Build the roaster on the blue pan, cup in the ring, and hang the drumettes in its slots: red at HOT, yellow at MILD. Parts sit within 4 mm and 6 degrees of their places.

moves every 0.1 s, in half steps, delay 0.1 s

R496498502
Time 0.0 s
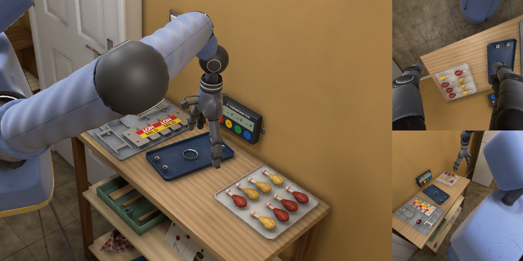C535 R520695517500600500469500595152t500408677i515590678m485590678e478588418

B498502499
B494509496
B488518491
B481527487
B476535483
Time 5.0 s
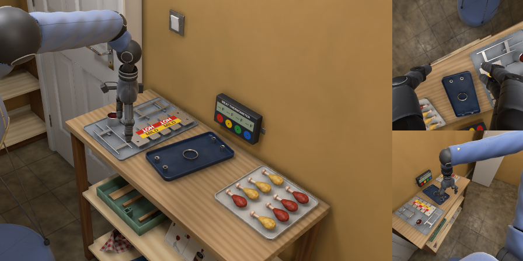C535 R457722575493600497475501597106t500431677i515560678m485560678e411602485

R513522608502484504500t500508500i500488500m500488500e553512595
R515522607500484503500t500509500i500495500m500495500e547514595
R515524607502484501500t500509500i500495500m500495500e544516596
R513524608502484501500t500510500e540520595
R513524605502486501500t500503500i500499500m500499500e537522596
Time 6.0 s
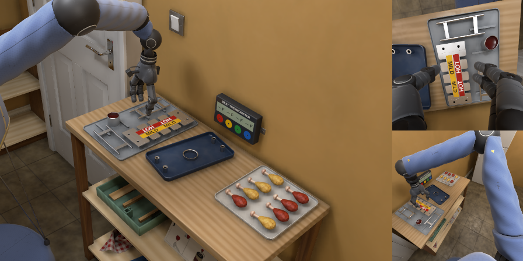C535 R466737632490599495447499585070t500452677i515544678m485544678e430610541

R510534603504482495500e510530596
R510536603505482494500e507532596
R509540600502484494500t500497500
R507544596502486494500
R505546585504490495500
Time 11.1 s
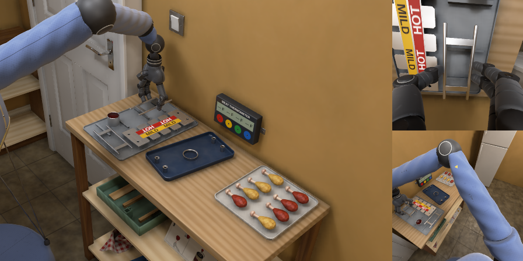C535 R474754662501600499433501574062t500458676i515542678m485542677e434622568

R535456410512502479500
R542462407514502478500e501470375
R547464411515504479500e497476377
R552468414515504479500e496486379
R556472415515504479500e494494382
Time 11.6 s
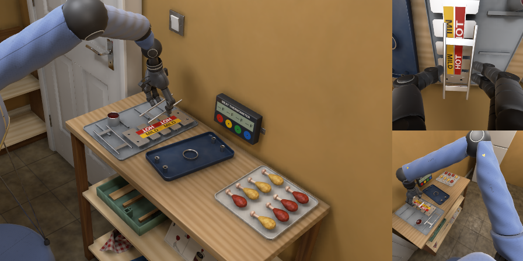C535 R486745638520597512436504576062t500458676i515542678m485542677e433614535

R561476416515504479500e494502385
R564478421518504478500e494510385
R569480424518506478500e495520388
R574484425519506477500e495530390
R577490430520506475500e497540392
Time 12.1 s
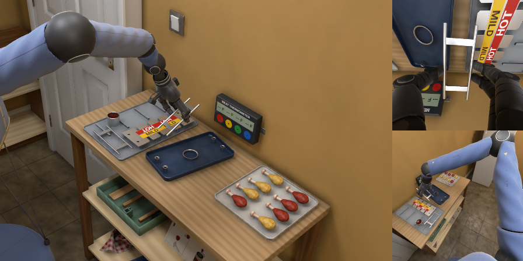C535 R505740617540588526440504580062t500458676i515542678m485542677e430616505

R578494436523508475500
R575502448522508476500e512584395
R569508459520508480500e515592407
R551512473513506485500e512570439
R531506488508502489500e507540470
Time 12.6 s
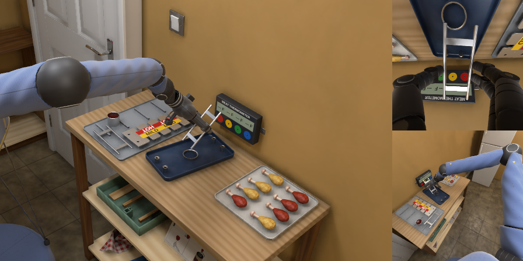C535 R524741603557574536446500584062t500458676i515542678m485542677e432633481

R510502500e504520488
R502498501e502510494
Re502508497
hold
hold
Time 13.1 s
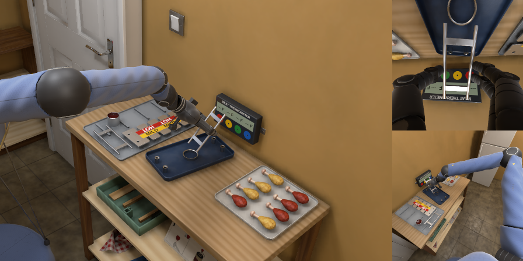C535 R526742602559572538446501584062t500458676i515542678m485542677e432635480

hold
hold
R495496506
hold
hold
hold
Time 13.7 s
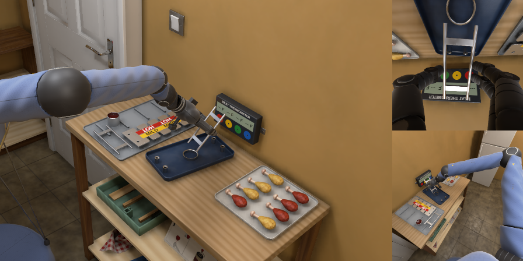C535 R526742603559572538446501584062t500458676i515542678m485542677e432635480

R500496503504500495500
R505496506508500489500
R510496510515500479500
R515496513521500471500e505556459
R518498513523500465500e508570459
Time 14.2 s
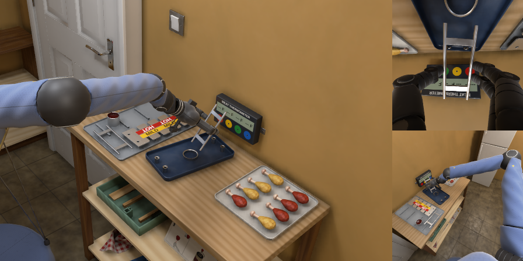C535 R529741605568559544446500584062t500458676i515542678m485542677e432642475

R519496514525500461500e510584458
R520496517526500460500e516598467
R521496515526500460500e520600480
R519498514527498463500e521600491
R518498513525498466500
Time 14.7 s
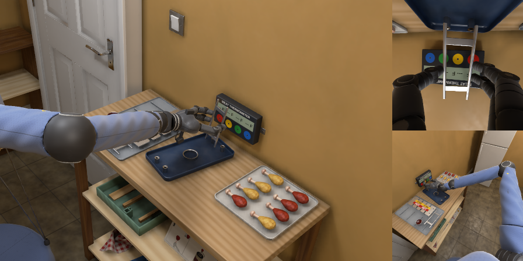C535 R535740609581523553445500584062t500458676i515542678m485542677e436663469

R513498509517500473500e519584504
R508498506511500481500e512574504
R502496504508500489500
hold
hold
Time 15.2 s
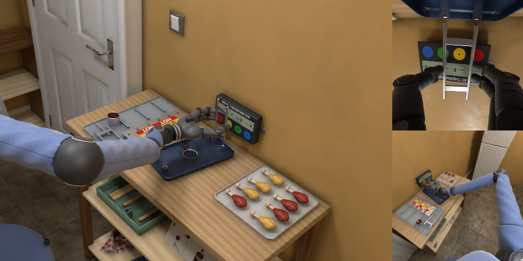C535 R538740610584507554445499584062t500458676i515542678m485542677e439676469

hold
hold
R498502503e501516496
R498506503498500499500e500526493
R499508502e499532494
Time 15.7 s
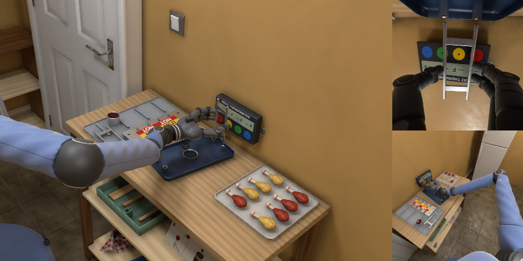C535 R538741610584507555445500584062t500458676i515542678m485542677e439679469

R497508500e499526494
R496508502e499526494
R496506502
R499508502
R498508503
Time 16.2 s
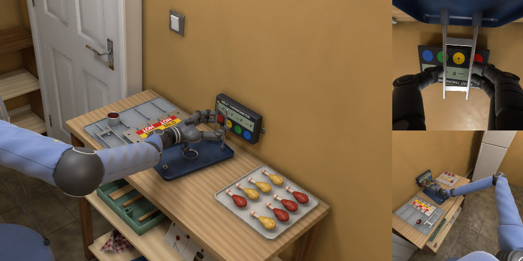C535 R538744610584507554445500584062t500458676i515542678m485542678e439684468

R498510503
R498508503
R498506503t500524495i500480495m500481497
R499506502
R499508502
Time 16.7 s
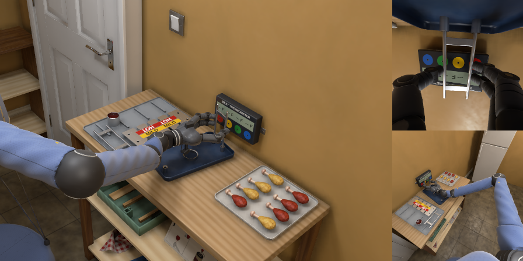C535 R538747611584507555445500584062t500457676i515541678m485541678e439686468

R497510500
R497508500
R499496502
R499496502
hold
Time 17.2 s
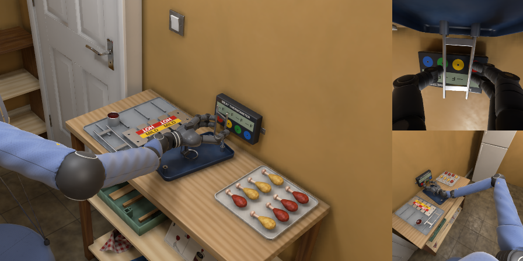C535 R538748611584506555445500584062t500457676i515541678m485541678e440687469

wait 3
Rt500522495i500483496m500483497
R497496500t500510499i500492499m500492499
R497494500t500499500i500501500m500501500
Rt500498500i500502500m500502500
R498492503t500497500i500503500m500503500
R496492502t500497500i500504500m500504500
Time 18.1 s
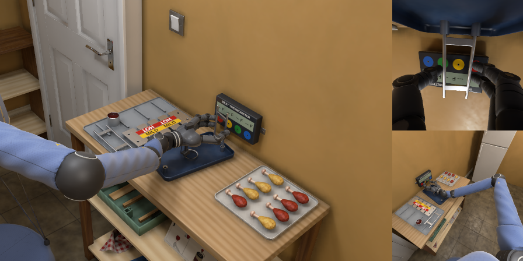C535 R538748610584507555445500584066t500454677i515543678m485543678e439687468

R490494497t500493500i500507500m500508500
R480492493499498502500t500501500i500500501m500501500
R461484489495496506500t500507500i500495500m500494500
R441472490492494511500t500503500i500497500m500497500e474452461
R421464497487492518500t500504500i500497500m500497500e469424461
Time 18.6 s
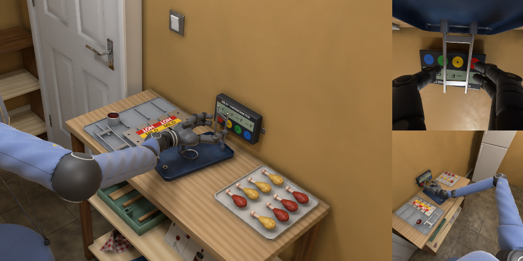C535 R532746608582510556444500583067t500455677i515544678m485544678e436682462

R406460511482490524500t500501500m500499500e468410469
R397466520477488528500t500501500e470402483
R393474529476488530500e479398505
R394482535476490530500e490396527
R393486539475492529500e498394548
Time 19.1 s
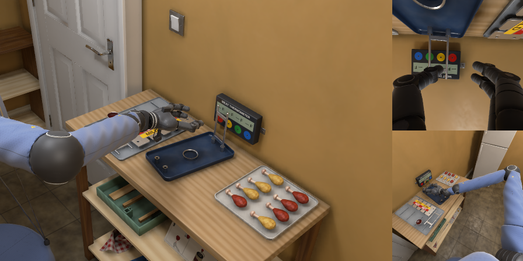C535 R506738612572536559437500577064t500456677i515543678m485543678e430657461

R394490542473494527500e503392568
R394494542473494527500e502390583
R395496543472496529500e501390594
R396498546472496529500e499394608
R395502547471498531500e498400619
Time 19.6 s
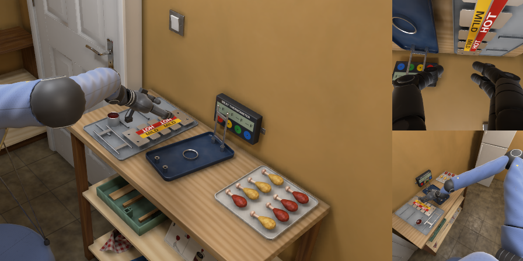C535 R478737623557564552432500574064t500456677i515542678m485543678e430629483

R396506546467498533500e496410625
R397508547464500536500e493422630
R402512548463500538500e493438633
R405518547462500539500e497456634
R412522543461502541500e503474633
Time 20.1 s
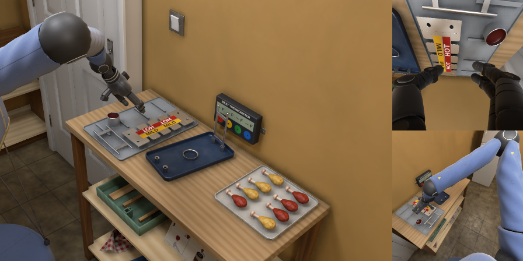C535 R451741634533589530431501573064t500456677i515542678m485543678e429610517

R423528538466502537500e508496619
R437532533471502531500
R455528524480500520500
R471522516489500512500
R484510506
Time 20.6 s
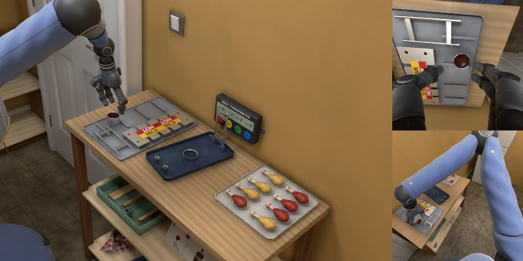C535 R435749641508599507432501574064t500456677i515542678m485543678e431611540

R493502503
hold
hold
hold
hold
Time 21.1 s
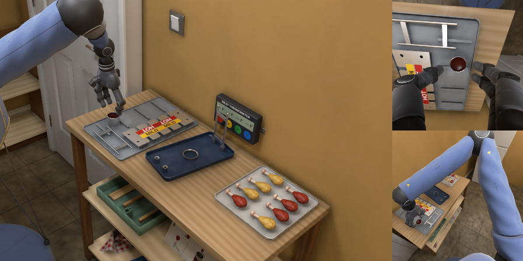C535 R434750642507600506432501574064t500456677i515542678m485543678e431611541

hold
R500498500
hold
hold
hold
R496504502
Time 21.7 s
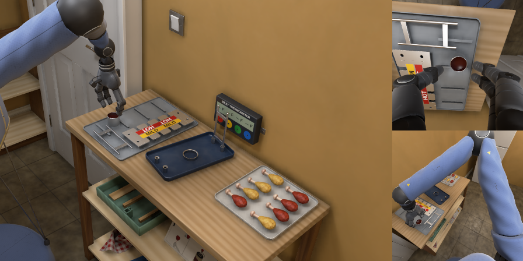C535 R434750642507600506432501574064t500456677i515542678m485543678e431611540

R498512503
R499522502502500501500
R499528502
R499532502
R498532503e511520515
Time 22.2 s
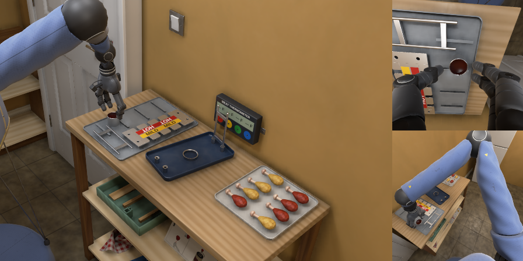C535 R434756642506600506432500574064t500456677i515542678m485543678e434616541

R496530502
R496526502t500503500i500497500m500497500
R499518502t500504499
R499510502t500503500m500497500
R497504500t500505499i500496499m500496499
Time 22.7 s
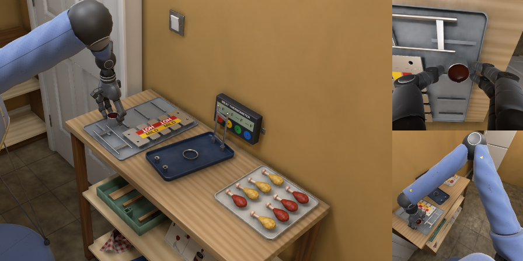C535 R434762642506600506432500574059t500459676i515540678m485540678e436619543

Rt500500501i500499500m500499500
Rt500499500
R499498502t500503500i500496500m500496500
Rt500512500i500488500m500488500
Ri500488500m500488500
Rt500501500i500499500m500499500
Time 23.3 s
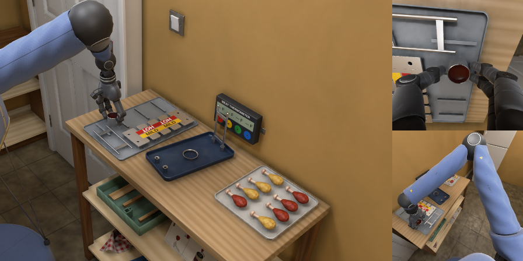C535 R434763642506600506432500574044t500466677i515533678m485533678e436620543

Rt500504498i500498499m500497499
Rt500510496i500493497m500493497
Rt500515495i500489497m500489497
Rt500513496
Rt500514496i500489497m500488497
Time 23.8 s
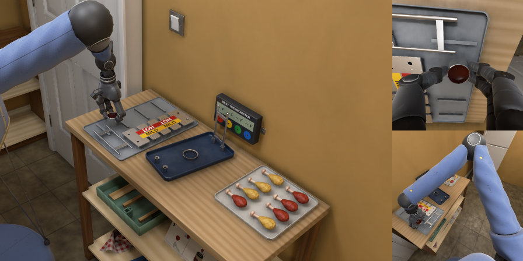C535 R434763642506600506432500574040t500469675i515531677m485532678e436620543

hold
hold
R499490502
R500478500500502500500
R507462497
R519450491e483472476
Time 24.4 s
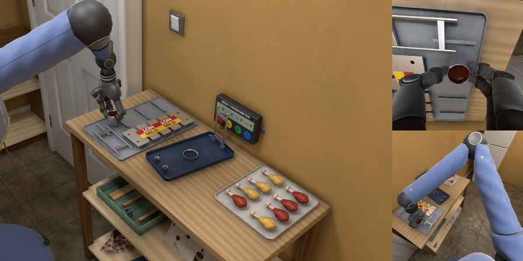C535 R435759641506600506433499574040t500469676i515531677m485531677e435618541

R540444479500502500500
R559446469
R578456460500504500500
R588468453498506499500e493494451
R593478449498506499500e496498458
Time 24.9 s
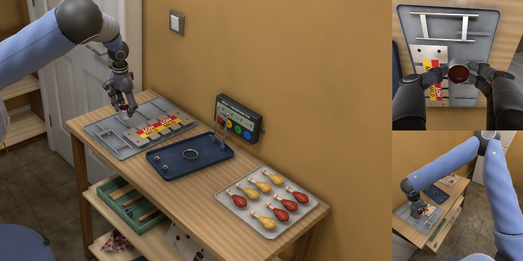C535 R452747632506600506435499576040t500469676i515531677m485531677e432612529

R593482449e499502460
R593486449498504499500e502508462
R595490447500506497500e503512468
R593494449500506497500e505514472
R593498446e508516476
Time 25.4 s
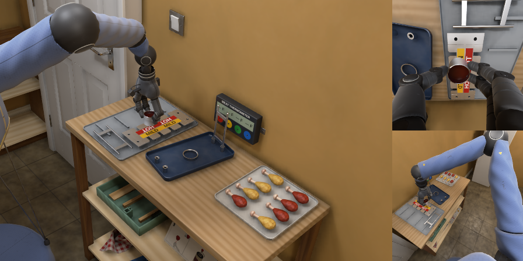C535 R478744617507600506439499579040t500469676i515531677m485531677e432614518

R591504445498504499500e511520478
R591508445500506500500e513524482
R591516445500508497500e517532483
R586522446500506497500e529556474
R574530452500506497500e531560478
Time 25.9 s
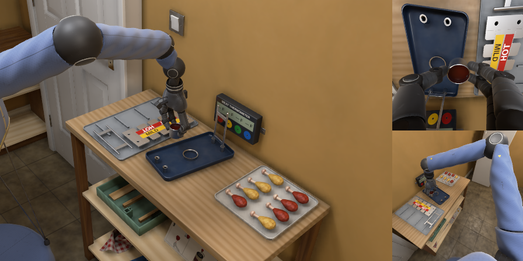C535 R503748601507600506442499582040t500469676i515531677m485531677e436622512

R560536457498506499500
R540530472498504499500
R522518486500502497500
R508508496
hold
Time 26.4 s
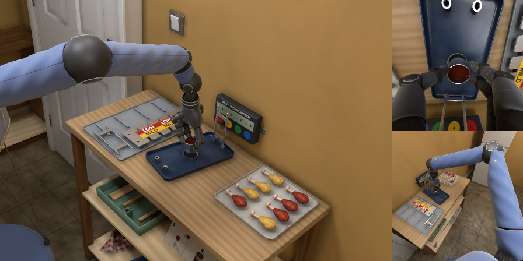C535 R513756594507600505445500583040t500469676i515531677m485531677e439629510

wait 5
R496496502
hold
hold
hold
R497500500
R497502500500502500500
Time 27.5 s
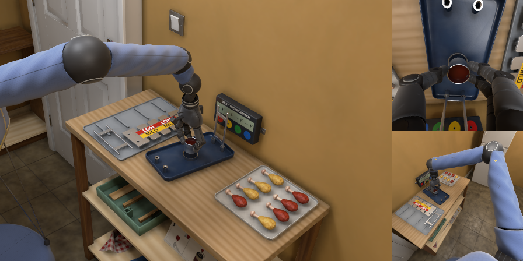C535 R513756594508600505445500584040t500469676i515531677m485531677e439629510

R497506500502502501500
R497508500
R497508500500500503500e512526497
R497508500e514528495
R499508502e512526494
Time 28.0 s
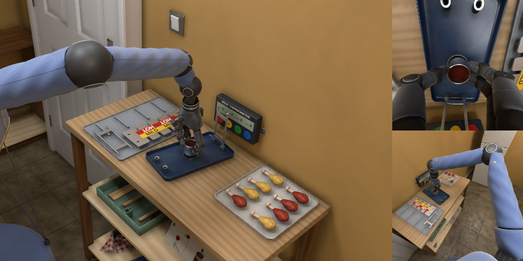C535 R513759594506600506446498584040t500469676i515531677m485531677e441633509

R500508500e511524495
R499508502e508522496
R497508500
R497508500
R497508500
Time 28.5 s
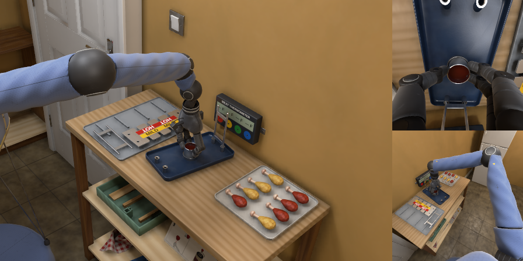C535 R513762593506600506446498584040t500469676i515531677m485531677e442637508

R499508502
R499504502
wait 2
Rt500509498i500492498m500492498
Rt500503500i500498500m500498500
R499498502t500499500i500501500m500501500
Rt500498500i500502500m500502500
R497496500t500497500i500503500m500503500
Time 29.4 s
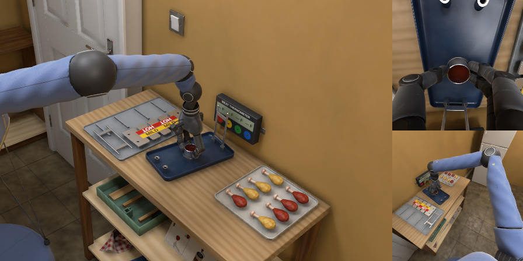C535 R513763593506600506446498584043t500467676i515533678m485533678e443638508

R497494500t500496500i500504500m500504500
R496488502t500491500i500508500m500508500
R498480503
R499470502
R497464500
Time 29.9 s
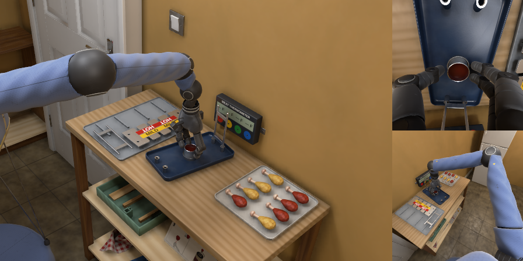C535 R513759593506600506446498584060t500458676i515540678m485540678e442636507

R496468502t500499501
R498476503
hold
R499494502
hold
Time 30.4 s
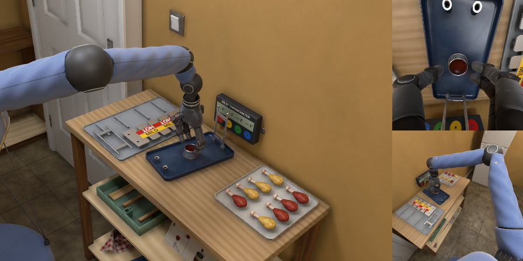C535 R513755593506600506446498584062t500457677i515541678m485541678e441633507

hold
Rt500497501i500503501m500503501
Rt500486504i500515504m500515504
Rt500472504i500526504m500526504
Rt500462501i500541501m500540501
Rt500465497i500537497m500536497
Rt500480497
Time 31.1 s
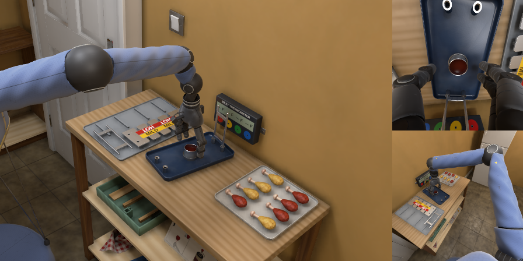C535 R513755593506600506446498584127t500425681i515574682m485574682e441633507

Rt500488497i500510497
Rt500494498
hold
R493492503t500508499i500492499m500493499
R483486503498500499500t500513500i500488500m500489500
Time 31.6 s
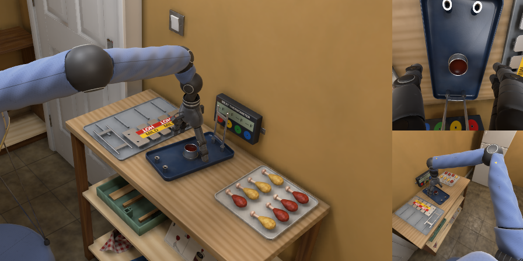C535 R513755593506600506446498584152t500407677i515590678m485590679e440633507

R466476503496500499500i500489499m500489499e492480501
R445470505t500509499i500489499m500489499e486472499
R424468510494498501500t500507500i500489500m500489500
R407470509494496501500t500507500i500488500m500488500
R399474511494496501500t500506500i500487500m500488500
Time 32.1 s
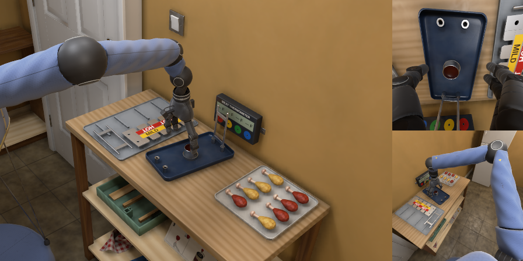C535 R500748595507600503445502583124t500424677i515571678m485571678e436625505

R394480510495496504500t500507500i500488500m500488500e485478487
R395488513496494505500t500507499i500488500m500488500e487480491
R394494517498492506500t500508499i500487500m500488500e490486490
R394502517499492504500t500509500i500488499m500488500e495494494
R395514516499490504500t500509500i500488494m500488495e500502497
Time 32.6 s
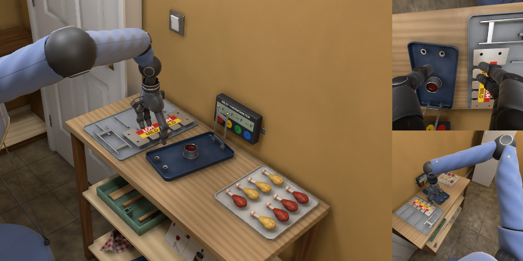C535 R472745598505600500441503580095t500435676i515552678m485553678e432620501

R402528516498490506500t500510500i500488488m500488489e507512500
R412544516500490507500t500510500i500487484m500487483e515524506
R429558513500490507500t500510500i500489488m500489487
R447564511499492504500t500512492i500489493m500489492
R467556508500494503500t500512488i500490498m500490498
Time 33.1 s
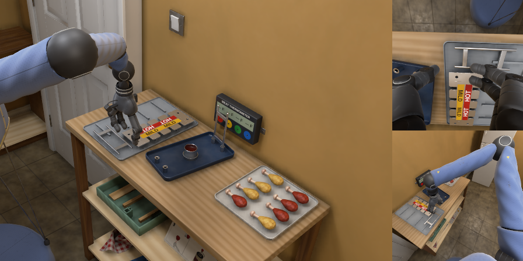C535 R450756601501600499433501575061t500450676i515533661m485533662e436625504

R479542505t500512484i500494499m500494499
R492522501t500512488i500495500m500495500
R496508502t500509493m500497500
Rt500507498
Rt500506500
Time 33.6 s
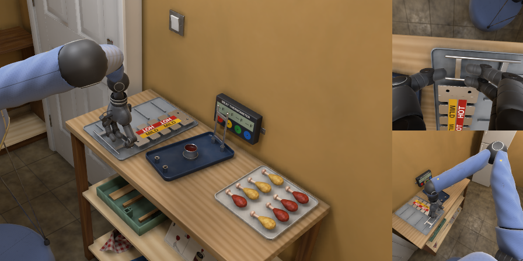C535 R446764602500600500432500573033t500469658i515524660m485525660e438629505

Rt500505500
Ri500499499m500499499
Rt500504499i500497499m500497499
R497498500t500500499i500499500m500499500
Rt500501500i500501500m500501500
hold
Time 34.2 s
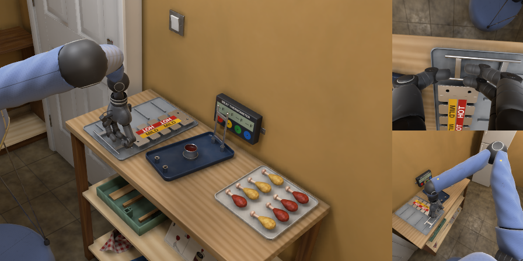C535 R446764602500600500432500573026t500475658i515523660m485523660e438629505

Rm500501500
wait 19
R499502502e500500503
R499508504
R500514507
R500520507
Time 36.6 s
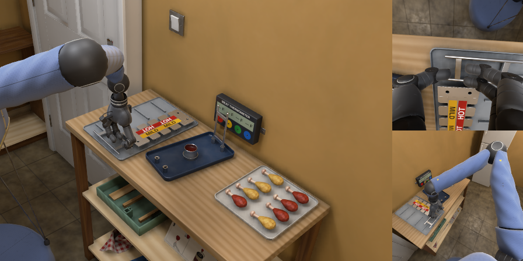C535 R446766602500600500432500573026t500475658i515524660m485524660e439630506

R499518504
R499512504
R498504503502502501500
hold
R496496502500500500500
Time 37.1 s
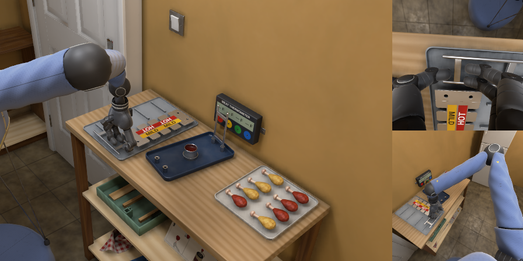C535 R447770603500600500433499574026t500475658i515524660m485524660e440633507

hold
R498498503
R499500502
R499504502
R499506502
